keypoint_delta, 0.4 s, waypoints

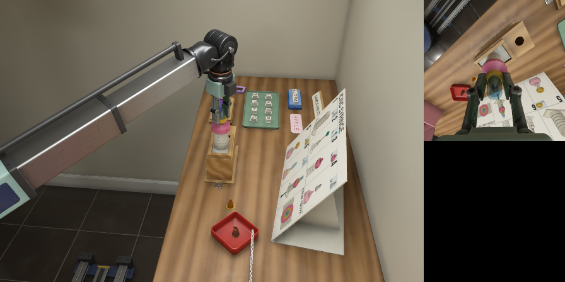R 15 678 992, 0 100 0, 67 0 74, 32. Camera 895, -1 62 79, 100 2 0

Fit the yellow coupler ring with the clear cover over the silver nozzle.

R501502500490500492506500508
